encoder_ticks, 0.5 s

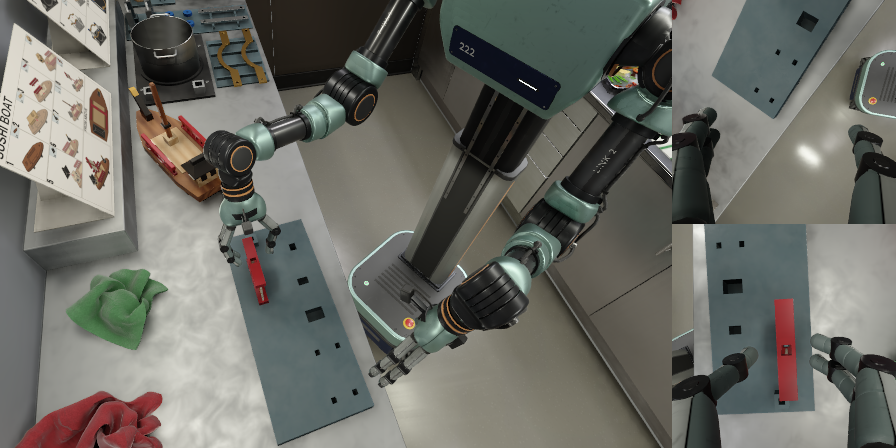R joints 34 -1 69 17 -94 27, 624 -152 164, 14 32 -94, 92 -40 0, 52, tips 0 -35 146, 12 34 147, -12 34 147. L joints 20 3 100 16 -104 10, 558 203 210, 25 -21 -94, -97 -11 -23, 126, tips 0 75 145, 12 -74 147, -12 -74 147. Torso joints 906. Base. Camera 838 241 926, -43 -36 -83, -72 69 8
2433,2032,2831,2246,982,2352,52,0,-35,146,12,34,147,-12,34,147,2272,2082,3183,2228,864,2166,126,0,75,145,12,-74,147,-12,-74,147,906,0,0,2048

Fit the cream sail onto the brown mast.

2434,2032,2785,2241,1024,2332,34,0,-25,146,12,25,147,-12,25,147,2272,2082,3183,2228,864,2166,126,0,75,145,12,-74,147,-12,-74,147,906,0,0,2048
